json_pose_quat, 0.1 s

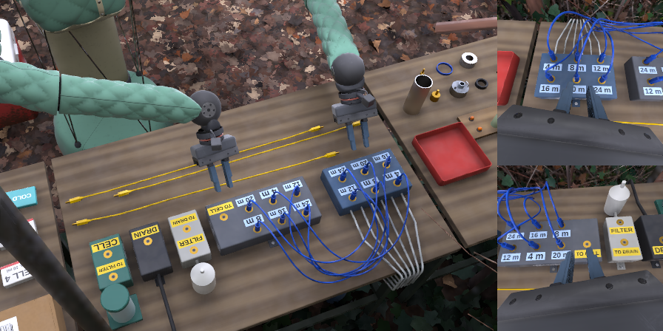R 937 112 129, 67 -9 -74, -1 -99 11, 24. L 993 504 127, 67 -10 -73, -28 -95 -12, 25. Camera 1548 -169 1305, -46 27 -85, 47 88 2
{"right": {"position": [0.937, 0.112, 0.129], "rotation": [0.054, 0.932, 0.016, 0.357], "gripper": 0.024}, "left": {"position": [0.993, 0.504, 0.127], "rotation": [0.005, -0.918, 0.156, -0.365], "gripper": 0.025}}

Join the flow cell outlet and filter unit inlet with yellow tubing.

{"right": {"position": [0.912, 0.051, 0.142], "rotation": [0.087, 0.953, 0.115, 0.265]}, "left": {"position": [0.980, 0.498, 0.142], "rotation": [0.050, -0.921, 0.263, -0.284], "gripper": 0.024}}
